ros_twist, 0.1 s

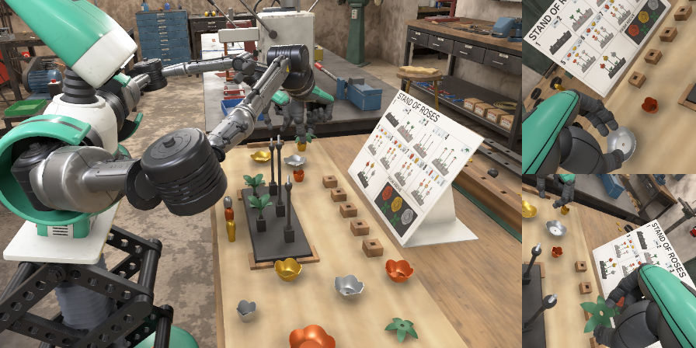R 559 -27 264, 4 3 -100, 62 78 5, 12, tips 15 26 124, 15 64 125, 7 43 69, -10 41 61, -21 40 55. L 540 319 164, 0 0 -100, -91 41 0, 25, tips 15 -27 124, 24 -67 125, 6 -67 125, -10 -40 66, -22 -39 59. Base. Camera 360 -895 598, 9 89 -44, 99 -12 -4

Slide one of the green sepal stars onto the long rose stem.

right_twist: {linear: {x: -0.062, y: 0.025, z: 0.115}, angular: {x: 0.02, y: 0.06, z: -0.33}}
right_gripper: {position: 0.000}
right_thumb: {thumb_x: 0.000, thumb_y: 0.000, thumb_z: 0.000}
right_index: {index_x: 0.000, index_y: 0.000, index_z: 0.000}
right_middle: {middle_x: 0.000, middle_y: 0.000, middle_z: 0.000}
right_ring: {ring_x: 0.000, ring_y: 0.000, ring_z: 0.000}
right_little: {little_x: 0.000, little_y: 0.000, little_z: 0.000}
left_twist: {linear: {x: 0.000, y: 0.000, z: 0.000}, angular: {x: 0.00, y: 0.00, z: 0.00}}
left_gripper: {position: 0.025}
left_thumb: {thumb_x: 0.000, thumb_y: 0.000, thumb_z: 0.000}
left_index: {index_x: 0.000, index_y: 0.000, index_z: 0.000}
left_middle: {middle_x: 0.000, middle_y: 0.000, middle_z: 0.000}
left_ring: {ring_x: 0.000, ring_y: 0.000, ring_z: 0.000}
left_little: {little_x: 0.000, little_y: 0.000, little_z: 0.000}
cmd_vel: {linear: {x: 0.000, y: 0.000}, angular: {z: 0.00}}
